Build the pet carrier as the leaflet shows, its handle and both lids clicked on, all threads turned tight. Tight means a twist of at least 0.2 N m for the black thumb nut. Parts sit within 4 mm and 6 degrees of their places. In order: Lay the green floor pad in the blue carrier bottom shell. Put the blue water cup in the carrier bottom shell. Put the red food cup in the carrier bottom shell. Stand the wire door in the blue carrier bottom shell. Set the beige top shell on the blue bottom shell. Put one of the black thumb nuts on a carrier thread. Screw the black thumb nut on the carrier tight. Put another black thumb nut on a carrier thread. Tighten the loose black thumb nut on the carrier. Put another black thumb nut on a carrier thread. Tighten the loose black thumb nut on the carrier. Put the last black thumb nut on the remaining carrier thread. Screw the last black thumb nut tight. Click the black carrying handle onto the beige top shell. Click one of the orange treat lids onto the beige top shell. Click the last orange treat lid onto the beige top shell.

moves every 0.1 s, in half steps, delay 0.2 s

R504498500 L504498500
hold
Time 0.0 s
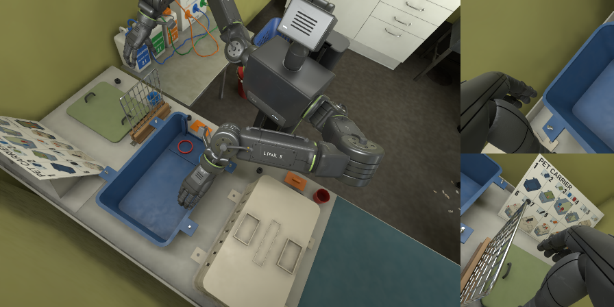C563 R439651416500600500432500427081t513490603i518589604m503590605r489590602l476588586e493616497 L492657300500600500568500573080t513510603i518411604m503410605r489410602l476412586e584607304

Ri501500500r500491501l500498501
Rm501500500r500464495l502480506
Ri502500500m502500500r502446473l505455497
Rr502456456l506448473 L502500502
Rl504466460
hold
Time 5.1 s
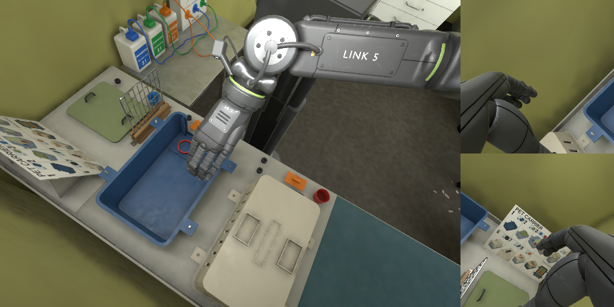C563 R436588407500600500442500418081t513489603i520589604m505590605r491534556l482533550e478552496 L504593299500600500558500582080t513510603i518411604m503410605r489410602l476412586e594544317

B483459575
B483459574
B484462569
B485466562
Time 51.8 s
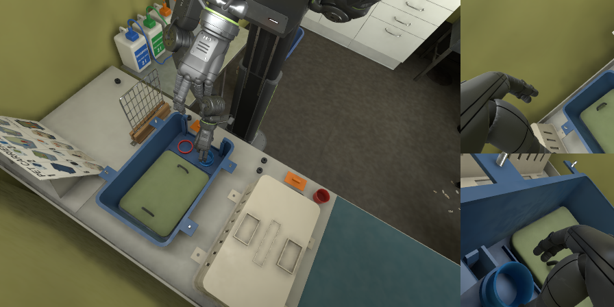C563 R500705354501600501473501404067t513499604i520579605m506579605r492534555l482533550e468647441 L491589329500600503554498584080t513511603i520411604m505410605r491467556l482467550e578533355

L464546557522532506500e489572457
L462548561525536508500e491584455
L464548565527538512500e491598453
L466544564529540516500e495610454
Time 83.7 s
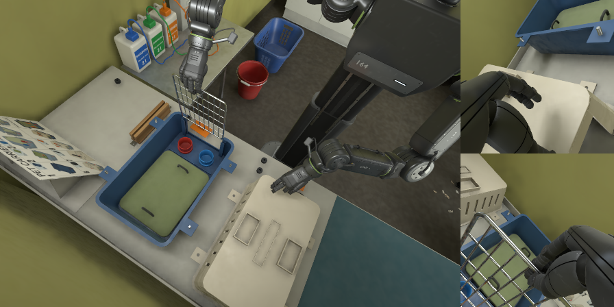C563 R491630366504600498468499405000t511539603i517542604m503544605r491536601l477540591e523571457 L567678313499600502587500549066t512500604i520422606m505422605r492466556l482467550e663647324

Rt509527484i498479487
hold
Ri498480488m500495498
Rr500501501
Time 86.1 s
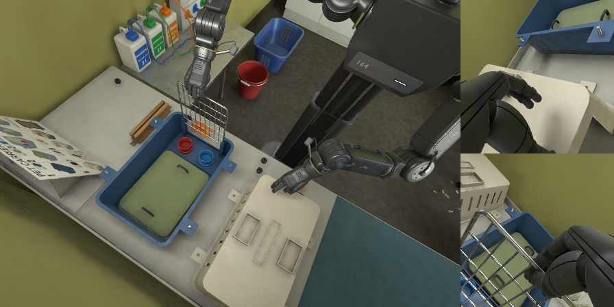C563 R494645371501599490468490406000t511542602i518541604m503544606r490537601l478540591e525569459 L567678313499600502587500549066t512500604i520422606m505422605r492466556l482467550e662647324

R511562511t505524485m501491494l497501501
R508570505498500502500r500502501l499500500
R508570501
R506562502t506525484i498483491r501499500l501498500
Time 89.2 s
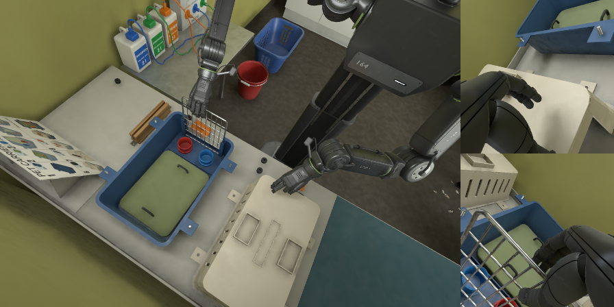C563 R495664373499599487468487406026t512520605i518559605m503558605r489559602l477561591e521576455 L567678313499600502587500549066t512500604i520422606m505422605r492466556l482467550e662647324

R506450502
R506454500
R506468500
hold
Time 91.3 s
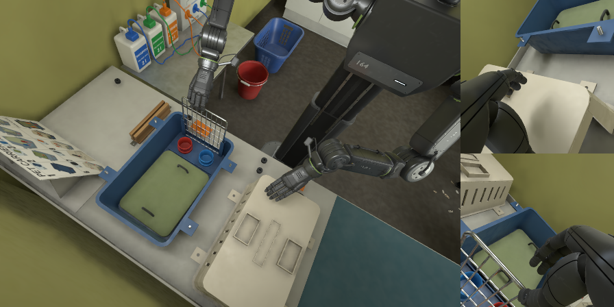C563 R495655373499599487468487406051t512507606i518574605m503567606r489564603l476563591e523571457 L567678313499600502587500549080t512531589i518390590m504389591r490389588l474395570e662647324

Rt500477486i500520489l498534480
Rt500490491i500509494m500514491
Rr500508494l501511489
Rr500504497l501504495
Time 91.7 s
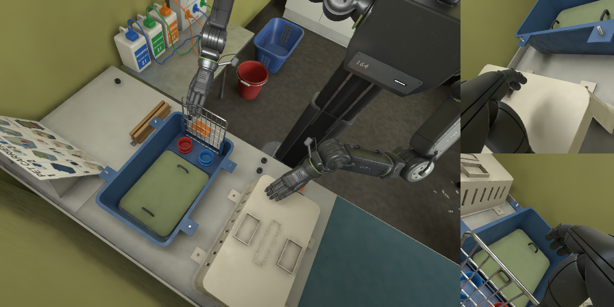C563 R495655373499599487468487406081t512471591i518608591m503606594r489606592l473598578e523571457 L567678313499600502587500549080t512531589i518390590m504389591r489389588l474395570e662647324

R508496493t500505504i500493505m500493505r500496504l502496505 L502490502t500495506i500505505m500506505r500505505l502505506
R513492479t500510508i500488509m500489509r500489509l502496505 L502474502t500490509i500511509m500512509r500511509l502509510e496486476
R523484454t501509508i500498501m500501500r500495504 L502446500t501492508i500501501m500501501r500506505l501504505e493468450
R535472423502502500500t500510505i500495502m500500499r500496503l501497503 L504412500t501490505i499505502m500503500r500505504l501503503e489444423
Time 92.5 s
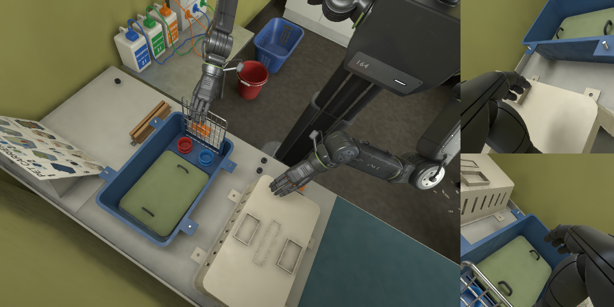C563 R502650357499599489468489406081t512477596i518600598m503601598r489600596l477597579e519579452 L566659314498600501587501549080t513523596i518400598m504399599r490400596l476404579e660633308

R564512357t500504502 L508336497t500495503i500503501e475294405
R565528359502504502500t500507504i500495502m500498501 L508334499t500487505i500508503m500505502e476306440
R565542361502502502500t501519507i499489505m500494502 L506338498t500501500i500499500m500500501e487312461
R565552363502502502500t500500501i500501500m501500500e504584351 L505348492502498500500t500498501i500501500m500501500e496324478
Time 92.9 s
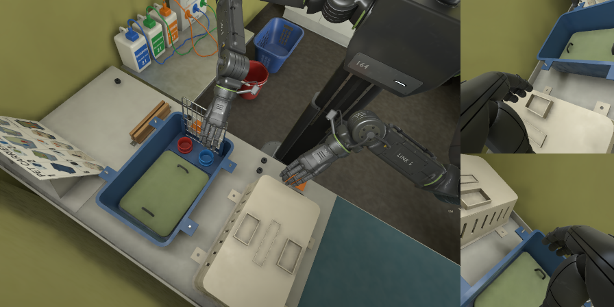C563 R511650336499600491466491406081t513479597i518598599m503599600r489599597l477596579e513594433 L566637313499600501587501549080t513520598i518403599m504401600r490401597l476404579e655601289

R565558363504502500500t500506503i500498501m500498501e518574350 L506376470500494500500t500505498i500496498m500498499l501501501e514346493
R565560363t500491496i500506497m500503499e530566350 L508418441500488500500e524380496
R565562363504502502500 L508472413498482500500e530412500
R565562363502502502500t500494497 L509524391498478502500l500499500e530458498
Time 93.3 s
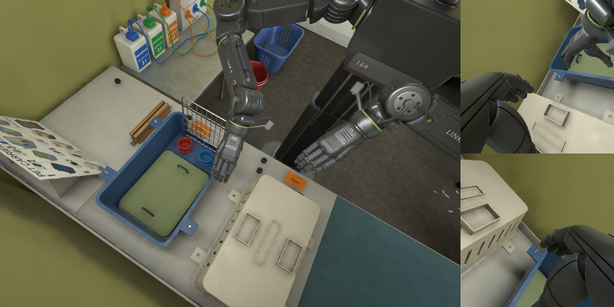C563 R522660310499600494464494407081t513487601i518594601m503597601r489599597l477596579e515607408 L567612309499600501586500551080t513519599i518403599m504402600r490401597l476405580e656574287

R561560370502504502500 L510566383498476502500e524504494
R558558378502504502500 L510598387498476502500e517544491
R549548396 L509618395498478502500e509570491
R537536423 L507628403496480502500
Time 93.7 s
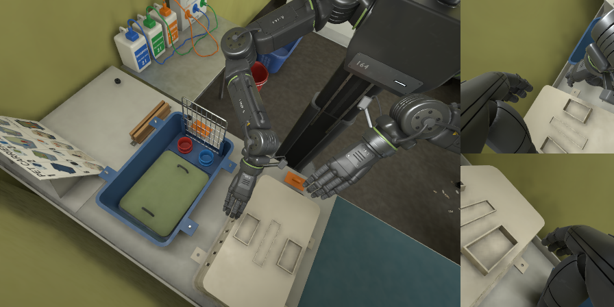C563 R531670288499600496462496407081t513481599i517598599m503599600r489599597l477596579e524615385 L568620290498600501579501562080t513520598i518402599m504401600r490401597l476404580e661571286

R523524454500500500500 L508632407496482500500
R511512479500500500500 L508634409496482500500
L506636411496482500500
L506636415496482502500
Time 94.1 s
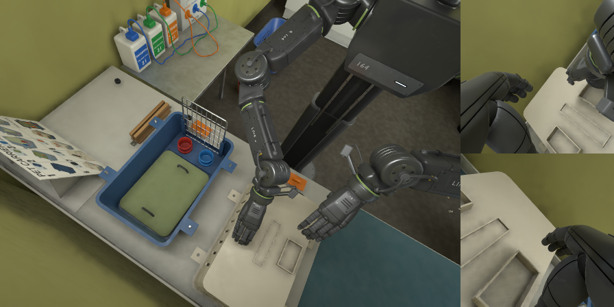C563 R536675277499600497462497408081t513481599i517598599m503599600r489599597l477596579e532617374 L568638276498600500572502569080t513520598i518402599m504401600r490401597l476404580e661584285

L505636425496484502500
L506632439496486500500e464574525
R502500502 L505616462e462562525
L503588482
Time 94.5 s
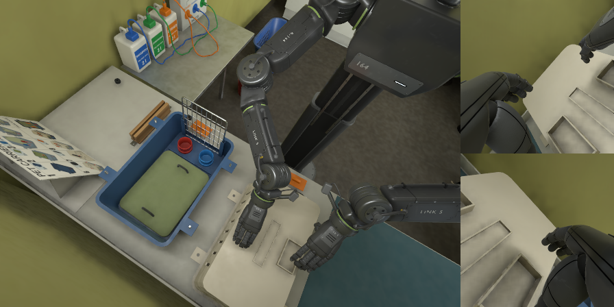C563 R536675277499600497462496408081t513481598i517598599m503599600r489599597l477596579e532618374 L569660261498600498565503576080t513520598i518402599m504401600r490401597l476404580e657597288

L502558496498498502500
hold
hold
hold
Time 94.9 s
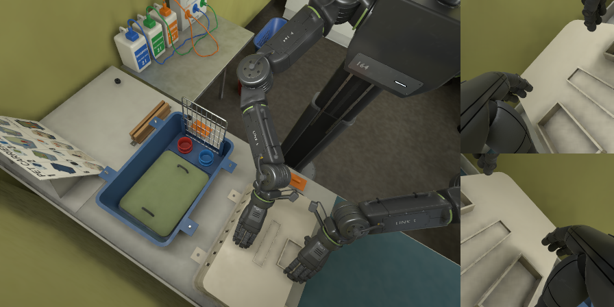C563 R536676277499600497462496408081t513481598i517598599m503599600r489599597l477596579e532618374 L569675257498600497562503578080t513520598i518402599m504401600r490401597l476404580e654603290

hold
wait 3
R500498504 L500498504
R498498504
hold
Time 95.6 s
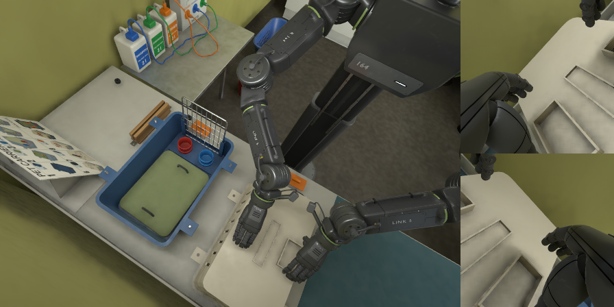C563 R536676277499600497462496408081t513481598i517598599m503599600r489599597l477596579e532618374 L569676257497600497562504578080t513520598i518402599m504401600r490401597l476404580e654603291

hold
hold
hold
R502508502 L502508504
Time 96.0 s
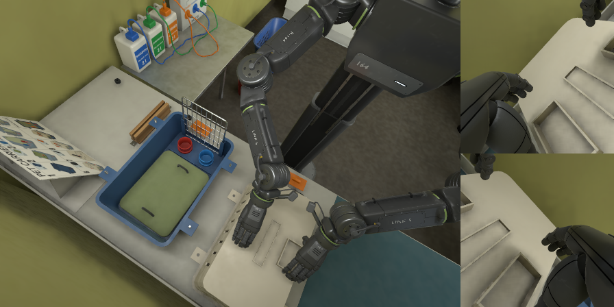C563 R536676277499600497462496408081t513481598i517598599m503599600r489599597l477596579e532617374 L569676257497600497562504578080t513520598i518402599m504401600r490401597l476404580e654603291

R502522502 L502520504
R502540502 L502540504
R502552502 L502552502
R502548502 L502550504
R502538504 L502536502
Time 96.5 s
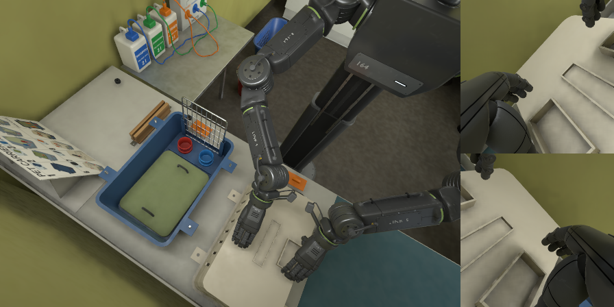C563 R536681277499600497462497408081t513481598i517598599m503599600r489599597l477596579e534620373 L569681258497600497562504578080t513520598i518402599m504401600r490401597l476404580e652607292

R502520504 L502520502
hold
L502502504
hold
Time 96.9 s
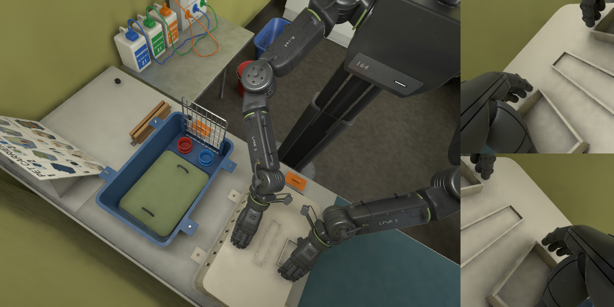C563 R536686277499600497462497408081t513481598i517598599m503599600r489599597l477596579e536622373 L569686257497600497562504578080t513520598i518402599m504401600r490401597l476404580e651610294

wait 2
Rt500505503i500496503m500495503r500494503l500495504 Lt500495503i500504503m500504503r500506503l500504503
hold
Ri500495503m500495503r500495503 Lt500496502i500505503m500505503r500506503l500504503
Rt500503502i500493504m500495503r500496503l500495504 Lt500498501i500506503m500505503r500505503l500504503
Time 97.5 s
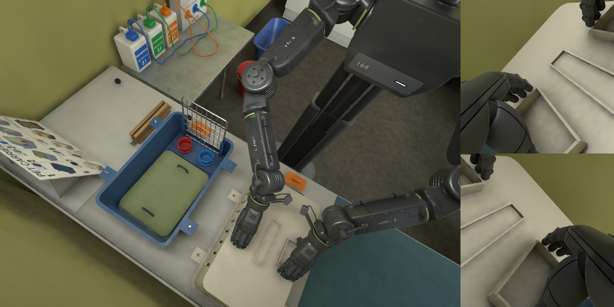C563 R536686277499600497462496408081t513484600i517596601m503595602r489595599l477593582e536622373 L569686258497600497562504578080t513517600i518404601m504404602r490405599l477407582e651610294

Rt500505502m500495502r500496502l500494504 Lt500498501i500506503m500505503r500504502l500504503
Rt500506502i500499500m500495501r500495502l500494504 Lt500498501i500502501m500505502r500504501l500505503
Rt500502501m500495501r500494501 Lt500496502i500500499m500506501r500505500l500505503
Rl500496502 Lt500496502m500506500r500506500
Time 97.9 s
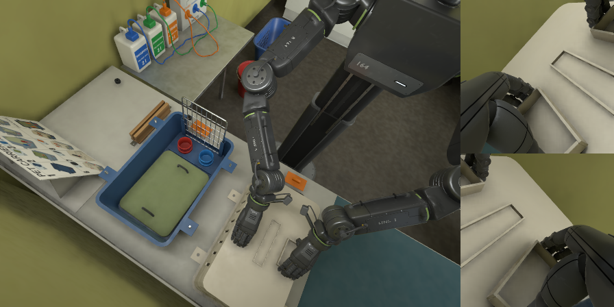C563 R536686277499600497462496408081t513487602i517593603m503590605r489590602l477586587e536622373 L569686257497600497562504578080t513514602i518408603m504410605r490410602l476412586e651610294

Rt500520504i500488504m500493501r500496500l500498501 Lt500499501i500501501m499500500r500503500l500501501
Rt501543502i500477505m500488501r500496501 Lt500479504i500511504m500505501r500504501l500501501
Rt503560495i499468505m500482501r500493501 Lt501457502i499523505m500511501r500505501
Ri499468504m500481500r501491501 Lt503441496i499531504m500517501r500509502
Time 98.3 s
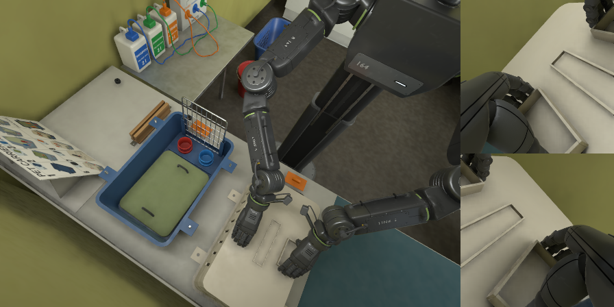C563 R536686277499600497462496408081t513489603i517591603m503588605r489587602l477583588e536622373 L569686258497600497562504578080t513514602i518407602m503411605r490414602l476415587e651610294

R502496500t502559493i499463504m500477499l500498501 L502498500m500518501
R500492500t502558493i500462505r501490502 L502492500t502442495i500534505m501521500r501510502l500502501
R500478500r501489502 L502476502t501444494i500535505m501522499r501511502
R500458502 L502458504
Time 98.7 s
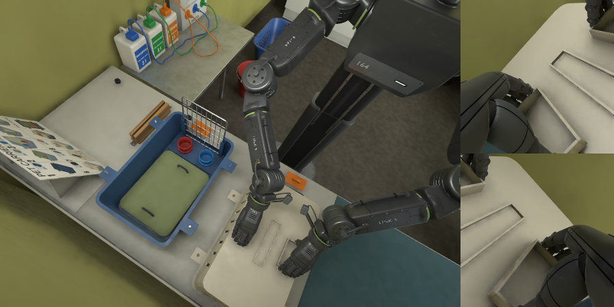C563 R536686277499600497462497408081t513492604i517592603m503589605r489588602l477582589e536622373 L569686258497600497562504578080t514508604i517408603m503411605r489413602l476416588e651610294

R503432508r501491501 L503432508e513462481
R503410512498498502500 L505408514500498500500r500509501e514448475
R503390518 L505388520e518438473
R503376520500496500500 L506376526500496498500e518432475
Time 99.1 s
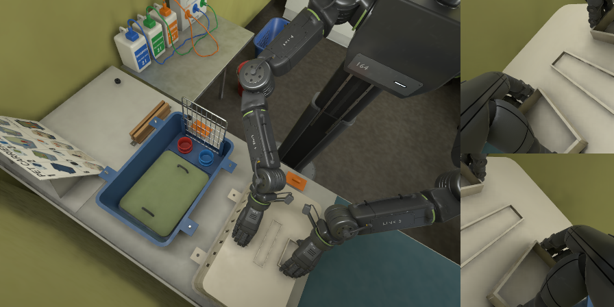C563 R536679277499600497462497408081t513490603i517592603m503588605r489587602l477581589e533619375 L569679258497600497562504578080t513509604i517408603m503412605r490413602l476417589e654604291

R502368526500496500500 L504370532500496500500
R502368530502494500500e459442519 L507368538500494500500
R503372540500492502500t501560494i500464504m501478499e458442527 L507370550500492500500
R504376552500490502500 L508376564500490498500
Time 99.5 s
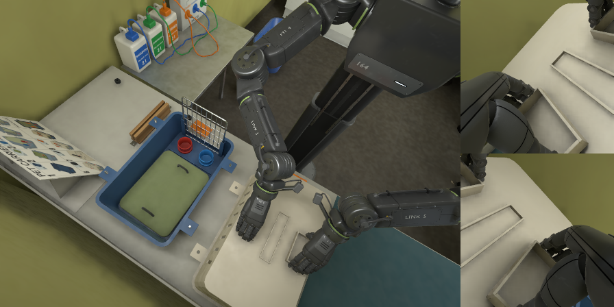C563 R536657281499600496464496407081t513490603i517592603m503588605r489587602l477581589e525611379 L569657262497600497560504580080t513509603i517408603m503412605r489413602l476417589e659594287

R502382562500488502500 L511382577500488498500t500443495m501521500r501510502e502436494
R503386572502486500500e474468530 L510386588500486500500e490418499
R503390576502484500500e464452553 L511388596500484500500e480392505
R503392580500482500500e464436559 L511390599500484498500e471372518
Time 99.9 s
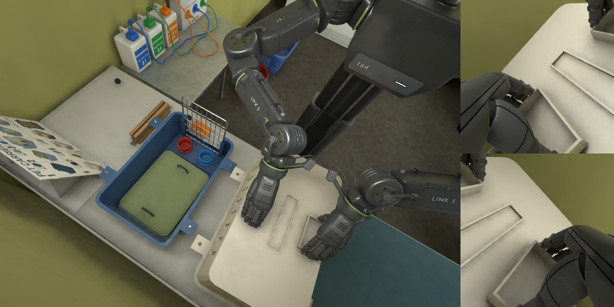C563 R536640288499600496469496405081t513490603i518591603m504588605r490587602l477581589e518603386 L571640272497600497556504583080t513509603i517408603m503412605r490413602l476417589e660583285

R503398576500484502500e464422559 L513396595500484498500e468366528
R505406570500484502500e472424554 L512406587500486498500e468372536
R504422558500488502500e481436543 L511422571500488498500e475388540
R505442542500490500500t500560494e488456533 L510442551e479410538
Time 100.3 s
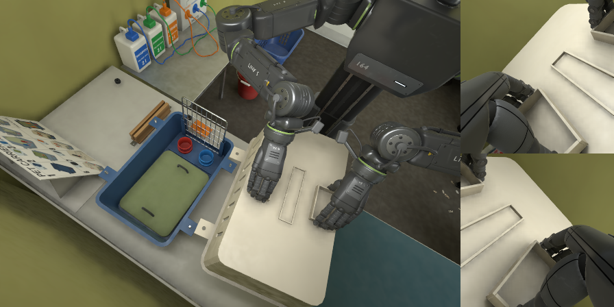C563 R536621302499600496479496402081t513490603i518591603m503588605r490587602l477581589e513592396 L572621289497600497547504588080t513509603i518408603m504412606r490413602l476417589e656562289

R504462526 L508462532500494500500e486438529
L505478516e489466519
hold
R504494502
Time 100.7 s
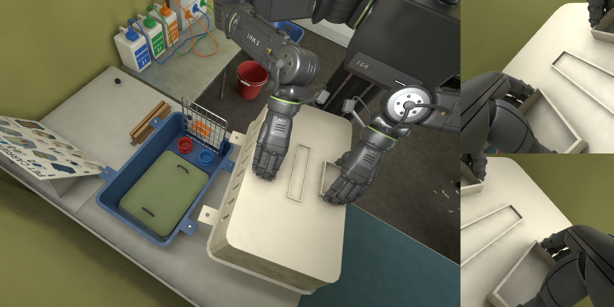C563 R536614308500600496483496402081t513490603i518591603m504588605r490587602l477581589e511586400 L573614296498600497544504590080t513509603i518408603m504412606r490413602l476417589e654549294

hold
hold
Rt499560494 Lt499443495i499534504r500509501
hold
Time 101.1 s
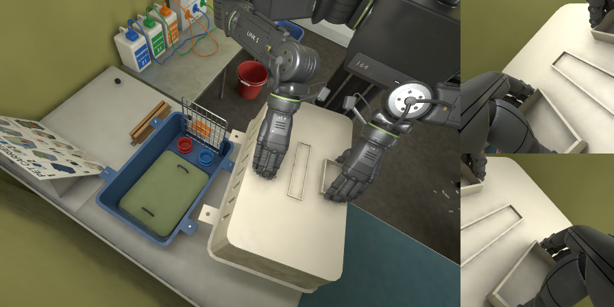C563 R536614307500600496483496402081t513490603i518591603m503588605r490587602l477581589e511586400 L573614296498600497543504590080t513509603i518408603m504412606r490413602l476417589e654549294

L506496502
R506496502
hold
L506496502
L506496502
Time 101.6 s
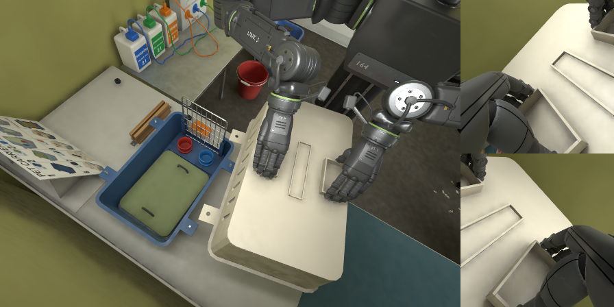C563 R536614308500600496483496402081t513490603i518591603m504588605r490587602l477581589e511586400 L573614296498600497543504590080t513509603i517409603m504412605r490413602l476417589e654549294

R504496504500498502500
Rt498559494r500490502
hold
B503494497
B508484492
Rt497559494r501491501 B514473486
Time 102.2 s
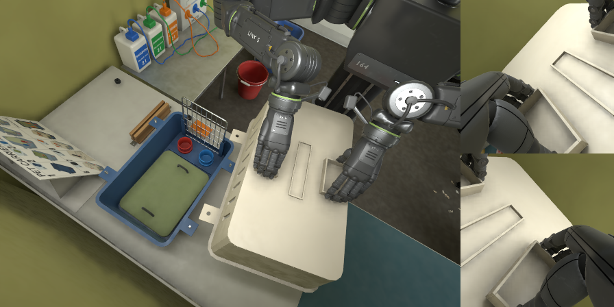C563 R536614308499600497483496402081t513490603i517591603m503588605r489586603l477581589e510586401 L573613296497600497544504590080t513510603i517409603m504412606r490413602l476417589e653549294

R486500505 B519463480
Lt499444496i500533505m500522500r501510502 B523454476
B526447473
B527444471
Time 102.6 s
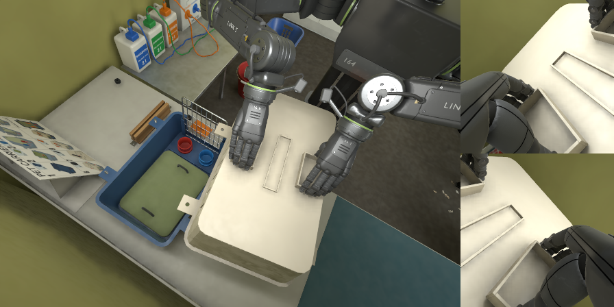C563 R515614314499600497478497403081t513490603i517591603m503588605r489587603l477581589e494586409 L551614301497600498548503587080t513510603i517409603m504412606r490413602l476417589e630549295

B528443470
B527445471
B526448473
B523454476
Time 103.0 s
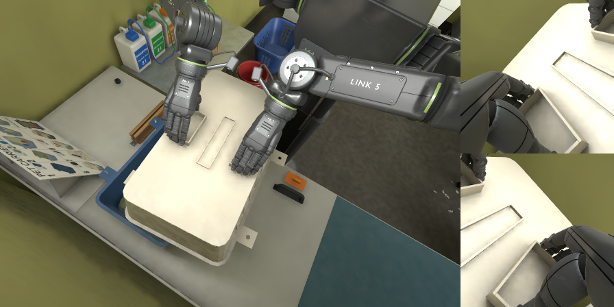C563 R476614331499600497468497405081t513490603i517591603m503588605r489587603l477581589e468586424 L510614314497600497557504582080t513510603i518408603m504412606r490413603l476417589e595549299

B519463480
B514473485
B508483491
hold
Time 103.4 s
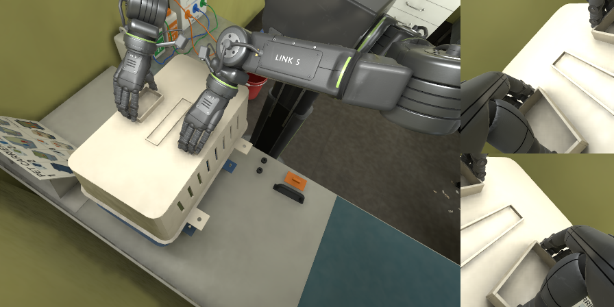C563 R456614341499600497463497407081t513490603i517591603m503588605r489587603l477581589e451586436 L490614322498600497561504579080t513510603i518408603m504412606r490413603l476417589e570549303

hold
hold
hold
Rt496559494m501478499 Lt499444496r500509501
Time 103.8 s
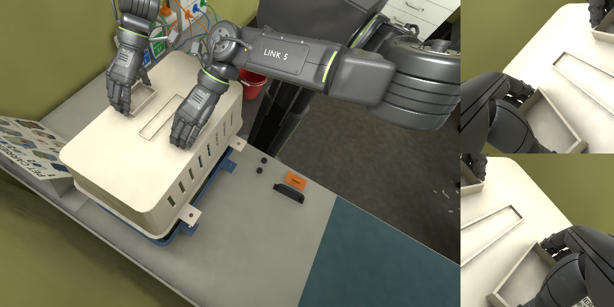C563 R457613341498600497463496407081t513490603i517591603m503588605r489587603l477581589e450586437 L490613322497600498561504579080t513510603i518408603m504412606r490413603l476417589e568549303

hold
hold
hold
hold
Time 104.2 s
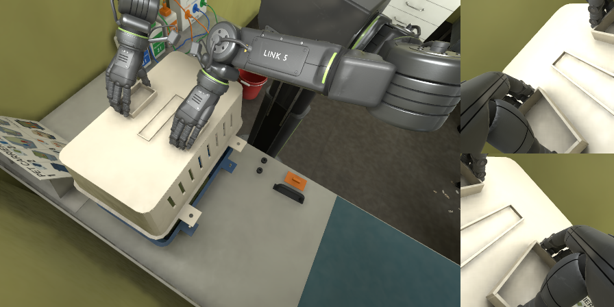C563 R455614342499600497463497407081t513490603i517591603m504588605r489587603l477581589e450586437 L488614323497600498561504579080t513510603i518408603m503412606r490413603l476417589e568549304

hold
hold
hold
R500500504500500500500 L500500504
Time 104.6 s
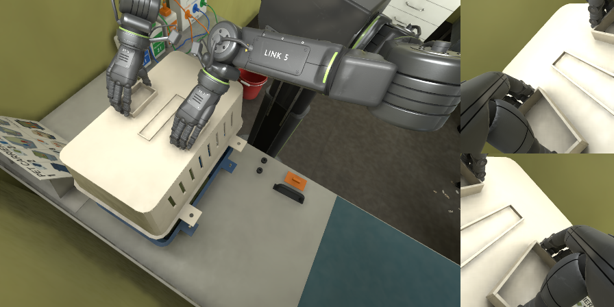C563 R456614341499600497463497407081t513490603i517591603m504588605r489587603l477581589e450586437 L489614322497600498561504579080t513510603i518408603m503412606r490413603l476417589e568549304

R502504504 L500504504e493492509
R502514506 L502514506e489484515
R503526508 L502524506e483482521
R503542508498498500500 L502540506e479498515
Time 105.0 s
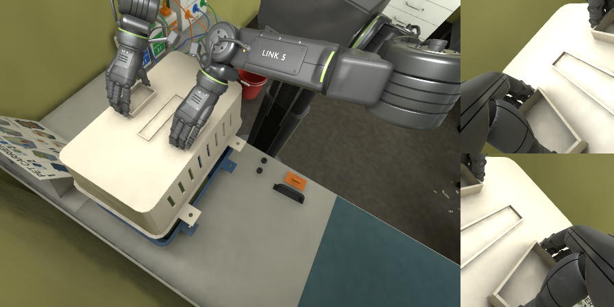C563 R455615342499600497462497408081t512490603i517591603m504588605r489587602l477581589e450587438 L488615323497600498561504579080t513510603i518408603m503412606r490413603l476417589e567548305

R500554506 L500552504e476516508
R500564500 L500562498t498445497m501522500e476532500
R500570496 L500568494e476540496
R500572494 L501572492e476544496
